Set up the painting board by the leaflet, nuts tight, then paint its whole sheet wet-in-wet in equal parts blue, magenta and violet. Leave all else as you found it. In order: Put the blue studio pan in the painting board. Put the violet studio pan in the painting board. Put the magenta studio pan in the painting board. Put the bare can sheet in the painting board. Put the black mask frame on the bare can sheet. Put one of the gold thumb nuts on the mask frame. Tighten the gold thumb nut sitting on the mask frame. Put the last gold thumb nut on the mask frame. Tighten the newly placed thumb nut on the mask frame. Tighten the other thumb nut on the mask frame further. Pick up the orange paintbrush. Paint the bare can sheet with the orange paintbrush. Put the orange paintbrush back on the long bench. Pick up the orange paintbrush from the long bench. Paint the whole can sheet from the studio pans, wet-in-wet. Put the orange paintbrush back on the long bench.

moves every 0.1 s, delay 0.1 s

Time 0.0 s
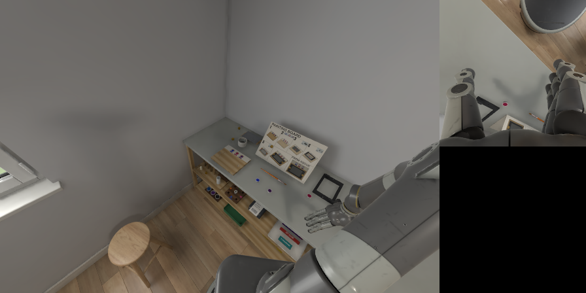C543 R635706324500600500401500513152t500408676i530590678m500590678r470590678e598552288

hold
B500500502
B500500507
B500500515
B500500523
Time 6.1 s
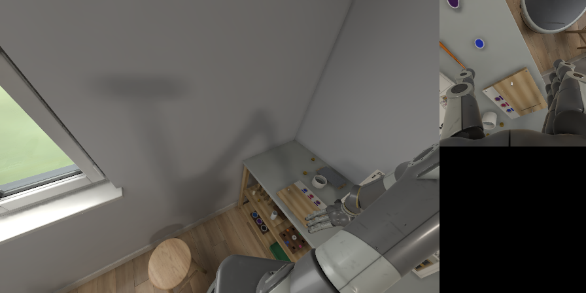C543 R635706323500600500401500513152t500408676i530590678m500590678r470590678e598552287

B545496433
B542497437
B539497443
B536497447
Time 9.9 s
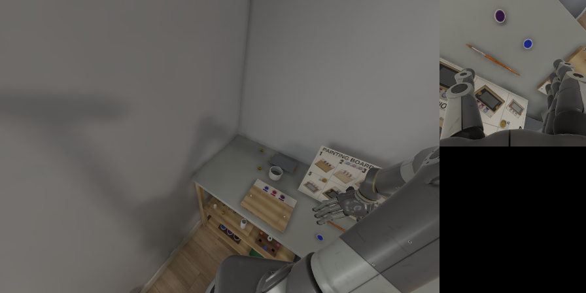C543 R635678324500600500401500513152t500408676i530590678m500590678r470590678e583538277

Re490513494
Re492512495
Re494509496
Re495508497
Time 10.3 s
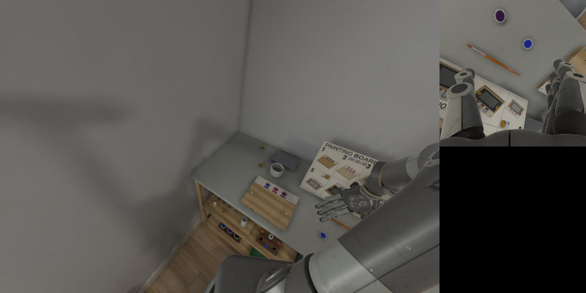C543 R635671324500600500401500513152t500408676i530590678m500590678r470590678e580536275

hold
R500501500e498505499
hold
hold
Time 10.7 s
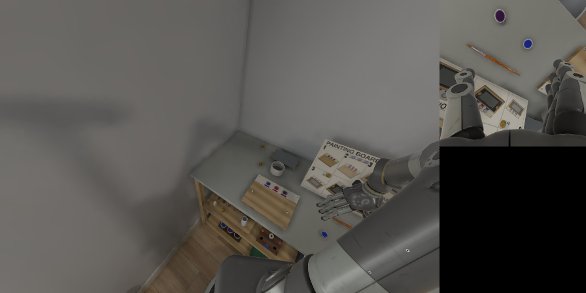C543 R635668324500600500401500513152t500408676i530590678m500590678r470590678e578535274

hold
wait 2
Ri500506497r500506497
Ri500517492r500517492
Ri500522488r500522488
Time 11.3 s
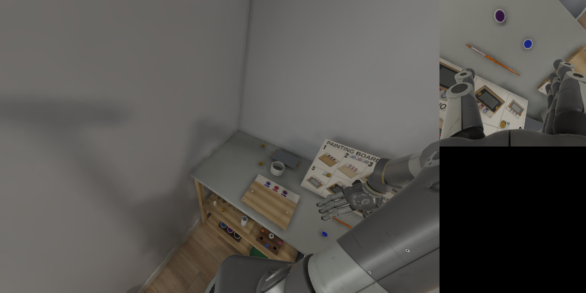C543 R635668324500600500401500513152t500408676i530591678m500590678r470591678e578535274

Ri500522487r500522487
Ri500517488r500517488
Ri500514489r500514489
Ri500508493r500508493
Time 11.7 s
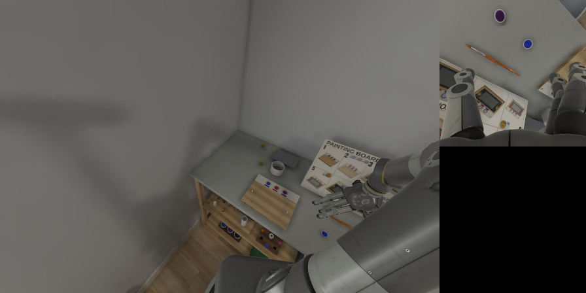C543 R635668324500600500401500513152t500407676i530617664m500590678r470617664e578535274

hold
Rt500504500m500496500
R499500499t500512500m500488500
R499501499
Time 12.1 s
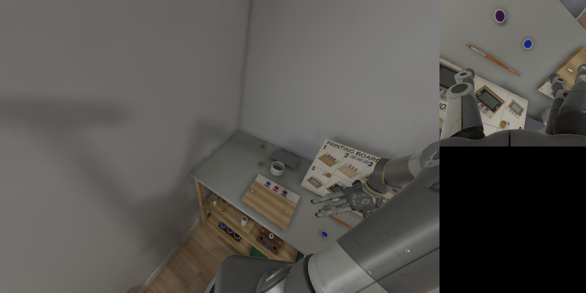C543 R635668324500600500401500513152t500408676i530624657m500589678r470624657e578535274

R499501499t500510499m500490499
R498502498500499500500t500508499m500490499
R497502497t500507500m500489500
R496503497500499500500t500507500m500488500
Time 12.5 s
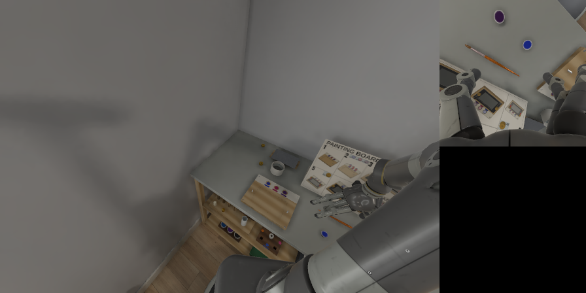C543 R634669323500600500401500512129t500421676i530625657m500574678r470625657e578535274

R495504496500499501500t500507500m500487500
R495505495500499501500t500507500m500488500
R494505495500498500500t500508500m500488500
R493506495500498500500t500508499m500488500
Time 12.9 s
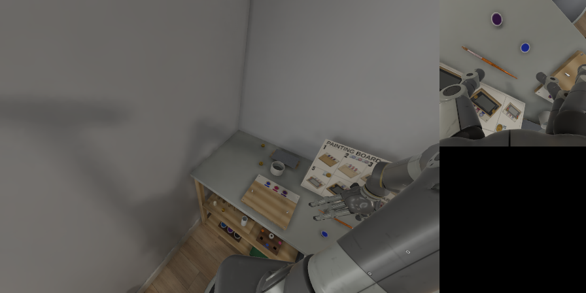C543 R632671321499600500401499511106t500429676i530625657m500559678r470625657e578535273

R492507493500498501500t500509500m500488496
R492507493500498501500t500509500m500488491
R492508493500498501500t500510500m500487484
R492508494500498501500t500510500m500488486
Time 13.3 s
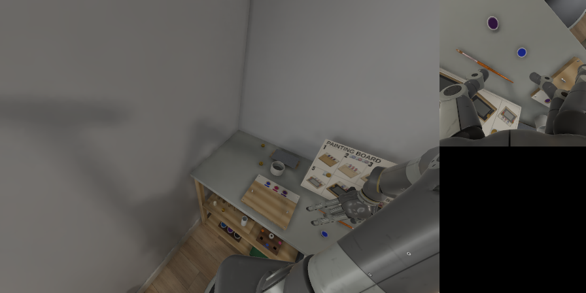C543 R629674318498600500400498508082t500438676i530625657m500544674r470625657e577535272

R493508494500498500500t500510500m500496493
R494508494500498500500t500511495m500497497
R494507494t500512490
R494507495500499501500t500512486
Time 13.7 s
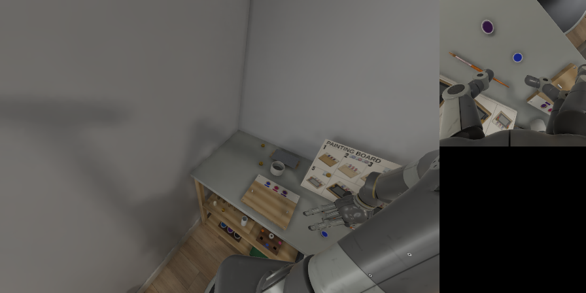C543 R626677316498600500400498505060t500450675i530625657m500534661r470625657e578535272

R495507495500498501500t500512486
R495507496t500508496i500498502m500494498r500498502
R496507496500499500500t500496503i500501500m500499500r500501500
R496507497t500498500
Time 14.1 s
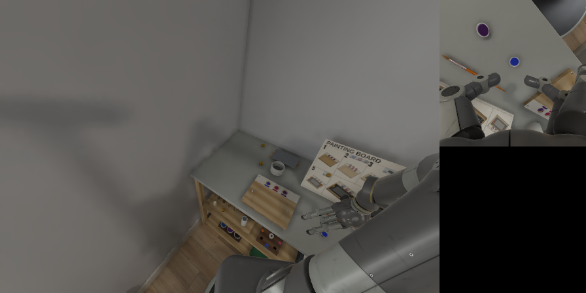C543 R623680314497600500400497502043t500465660i530624657m500531660r470624657e578535272

R497506498t500500496
R497506498500499501500t500504495
R498506498t500503499i500499501m500494498r500499501
R499505498t500506499i500496504m500488495r500496504
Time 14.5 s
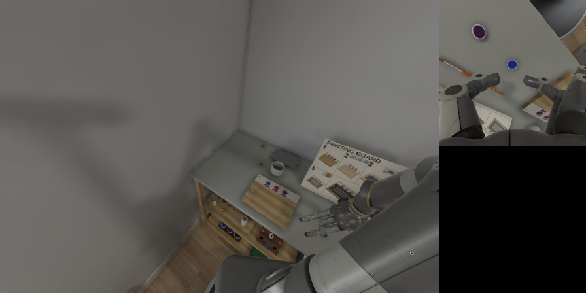C543 R622684312496600500400496501043t500465659i530624658m500531660r470624658e580536272

R499504499t500499500i500501499m500500499r500501499
R499504500t500500499m500506502
R500504500
R500503500
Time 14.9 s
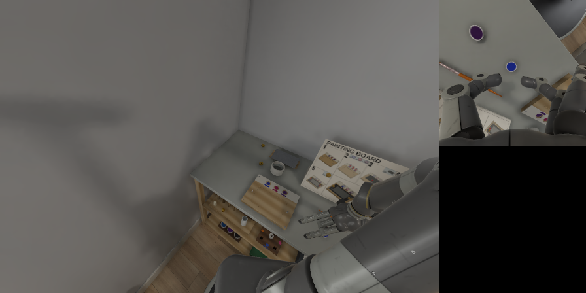C543 R621685312496600500400496501038t500466659i530623658m500527659r470623658e581536273

R500502500
R500502500
hold
R500501500
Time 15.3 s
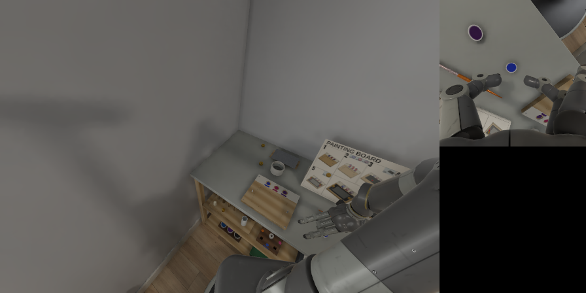C543 R622687312496600500400496501042t500466658i530625657m500531660r470625657e582537273

hold
hold
hold
R499498500500505500500
R499497501500510499500
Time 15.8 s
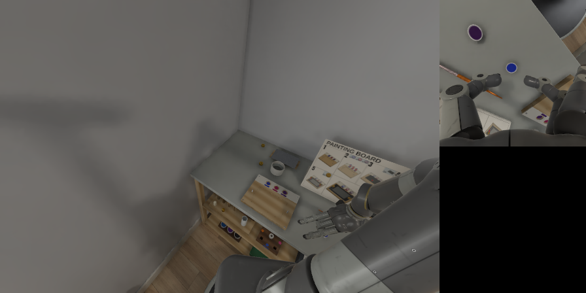C543 R621687312496600500400496501042t500466658i530625657m500531660r470625657e582537273

R499498501500514499500
R500500500500516500500
R500503500500512500500
R500506500500506500500
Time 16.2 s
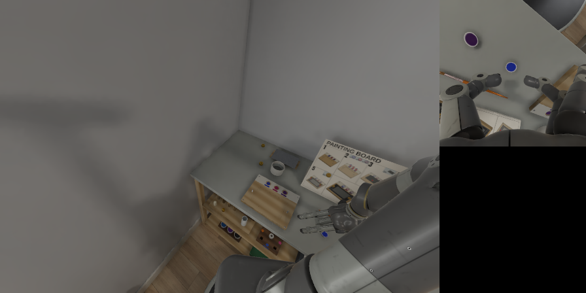C543 R621686312497600501402497521042t500466658i530625657m500531660r470625657e580536274

hold
hold
hold
R500510501
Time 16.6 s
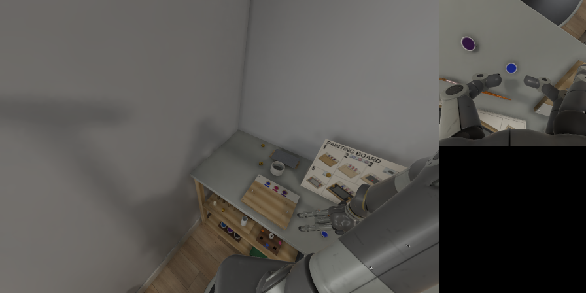C543 R621688312497600501404497526042t500466658i530625657m500531660r470625657e581537275

R500519501
R500521500
R499517500
R499514500
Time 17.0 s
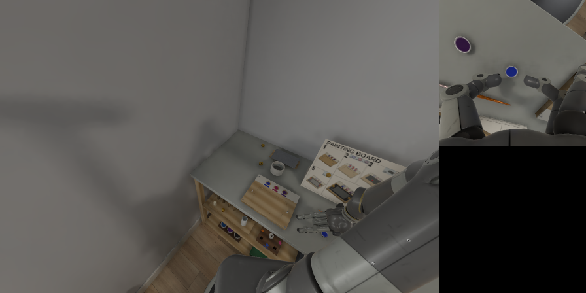C543 R621695313497600501403497526042t500466658i530625657m500531660r470625657e587541279

R500511500
R500509500
R500506500
hold
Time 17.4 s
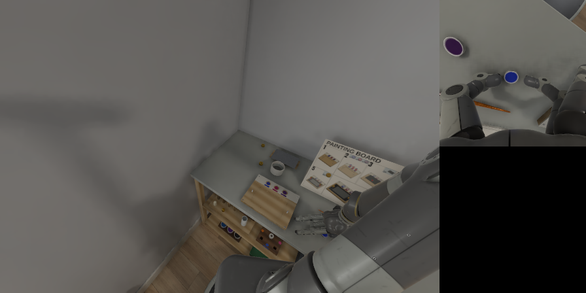C543 R621700313497600501403497526042t500466658i530625657m500531660r470625657e589543281

hold
hold
Rt500507500m500495500
hold
Rm500495500
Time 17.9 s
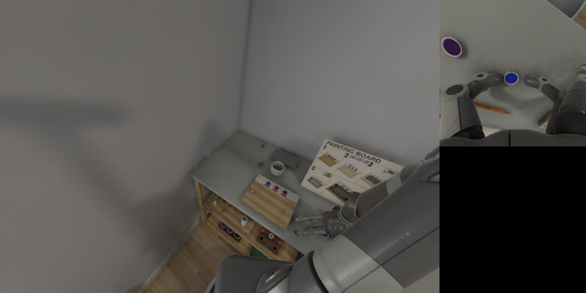C543 R621700313497600501403497526040t500467658i530625657m500531660r470625657e590543281

Rm500495500
Rt500502500m500495500
Rt500502500m500495500
Rt500503500m500495500
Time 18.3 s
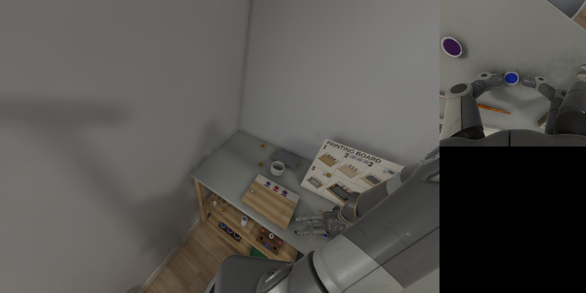C543 R621700313497600501403497526027t500473658i530625657m500523660r470625657e590543281

Rt500504500m500495500
Rm500495500
Rt500500499i500499501m500498499r500499501
Rt500502498i500495504m500495497r500495504
Ri500493506r500493506
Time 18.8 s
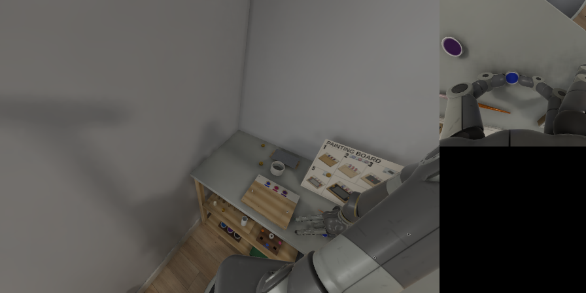C543 R621700313497600501403497526021t500475658i530624658m500520660r470624658e590543281

Rt500503499i500493506m500494498r500493506
Rt500503499i500492506m500495498r500492506
Ri500492506r500492506
Ri500492505r500492506
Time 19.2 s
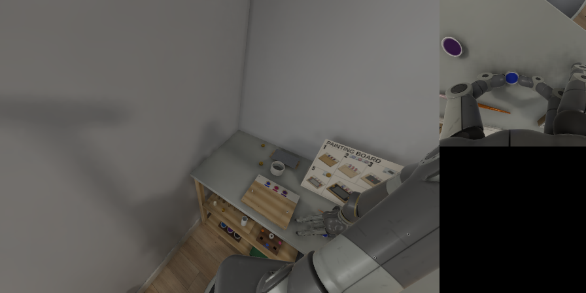C543 R621700313497600501403497526021t500475658i530614666m500520660r470614666e590543281

Ri500492505r500492505
R500499500
R500496500i500493504r500497501
R501492499i500494504r500496502
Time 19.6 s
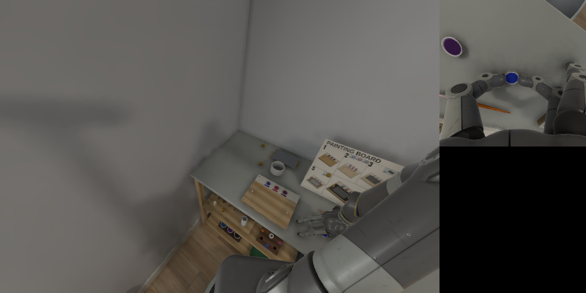C543 R621699313497600501403497526021t500475658i530606671m500520660r470606671e589543280

R500489499i500495503r500495503
R497484504i500496502r500494503
R493476511i500499500
R485474521500501500500i500499500
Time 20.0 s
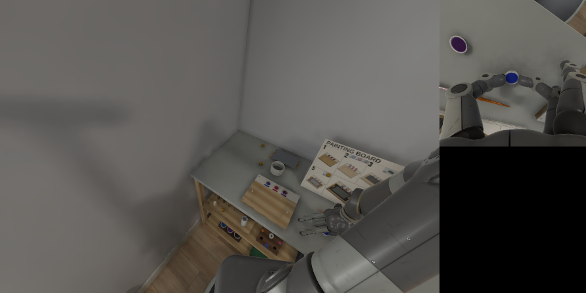C543 R620694314497600501403497526021t500475658i530600674m500520660r470601673e586540279

R476480532500502501500
R469488541500502501500
R467494546500503500500
R465498546500503500500
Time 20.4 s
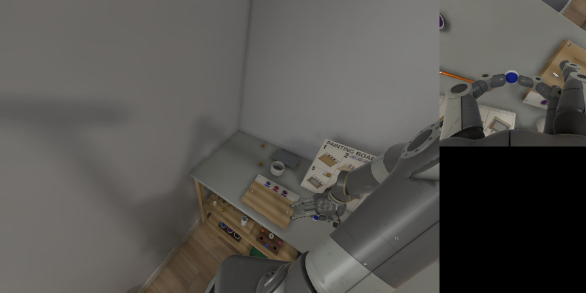C543 R608685332497600501405497530021t500475658i530600674m500520660r470600674e575537283

R464499547500502500500
R465500548500502500500
R465500548500502501500
R465500547501503501500
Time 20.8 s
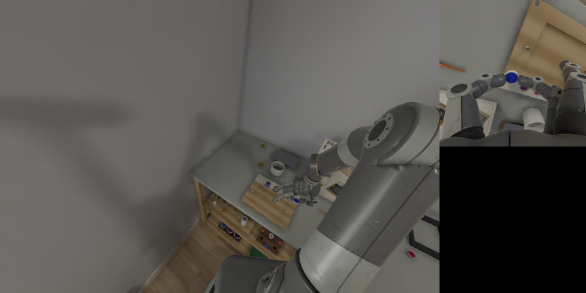C543 R594685350497600500406497533021t500475658i530600674m500520660r470600674e572539291

R465500546501503500500
R467501544501502500500
R470502540500502500500
R476502533
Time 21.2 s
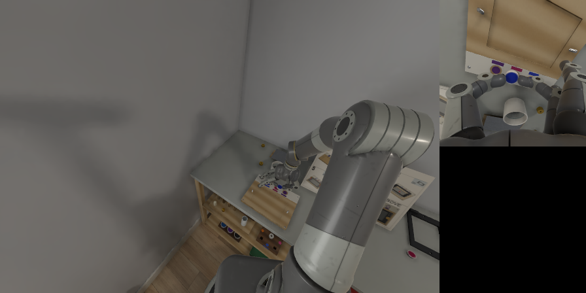C543 R580686370497600501407497537021t500475658i530600674m500520660r470600674e567543303

R481503526501501500500
R487504517
R493505509
R498505503
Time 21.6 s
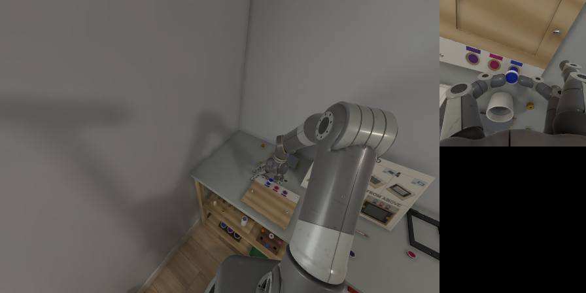C543 R572687380497600501408497538021t500475658i530600674m500520660r470600674e564548311

R500502501
hold
hold
hold
R499508502500501501500
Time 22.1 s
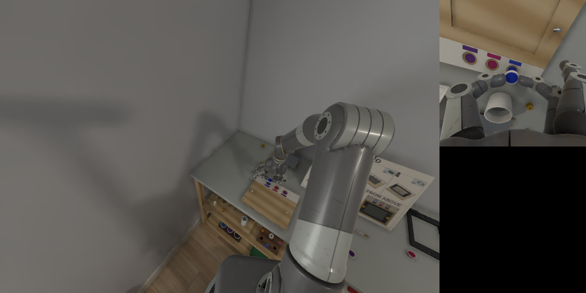C543 R572688381497600501408497538021t500475658i530600674m500520660r470600674e564548312

R499515503
R500516502
R500512501
R499509499
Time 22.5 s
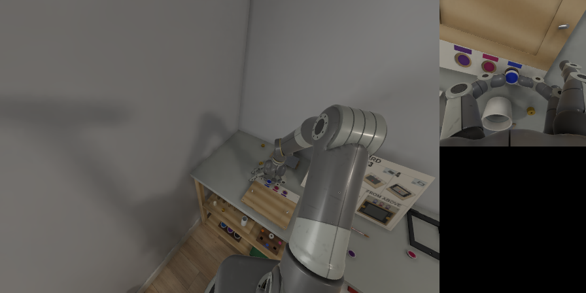C543 R571694382496600501408496539021t500475658i530600674m500520660r470600674e565551315

R500506500
R500504500
hold
hold
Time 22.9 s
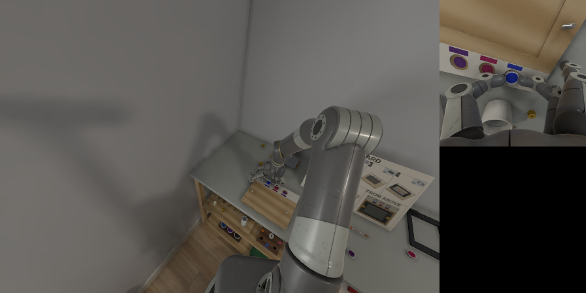C543 R571696382496600501408496539021t500475658i530600674m500520660r470600674e566553316

Rm500496499
Rt500501500m500499500
R500500500t500499500m500501500
R500499500t500497500m500502500
R500496500t500496500m500504500
R501492499t500492500i500507496m500509500r500507496
R504483495500501500500t500493500i500515491m500510500r500514491
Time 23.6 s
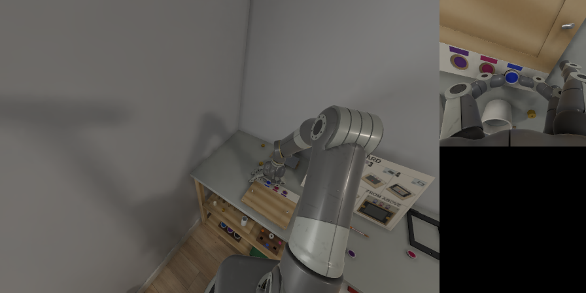C543 R571695382496600501408496539025t500473658i530600674m500521660r470600674e565552316

R509475489500503500500i500519488r500519488
R520478476500505500500i500516489r500517489
R530487463500506500500i500510492r500511492
R535494457500507500500i500505495r500506495
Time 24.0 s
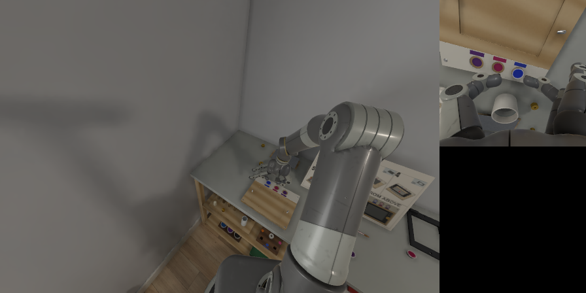C543 R576687376497600502410496543041t500467658i530619662m500531660r470618662e566546308

R536497455500508500500
R537499454499508500500i500505496
R539500453499508500500i500505496r500501499
R539500453499508500500
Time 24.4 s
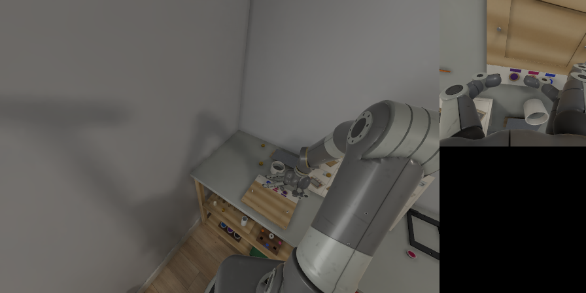C543 R592685356497600503415496553042t500466658i530620661m500531660r470624658e570540296

R537500453499508500500
R537500453500508500500
R538500452500508500500
R539500453499508500500
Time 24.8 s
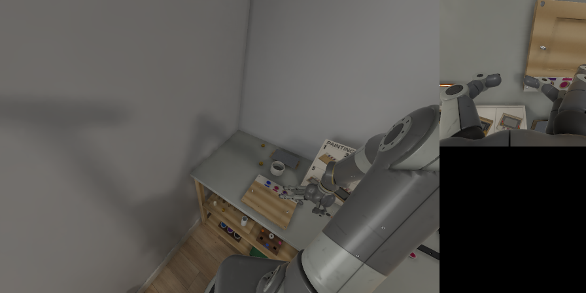C543 R608685335497600503422496563042t500466658i530624657m500531660r470624657e575537285

R538500453499508500500
R537500454499509500500
R536500454500508499500
R534502458500507499500e511502489
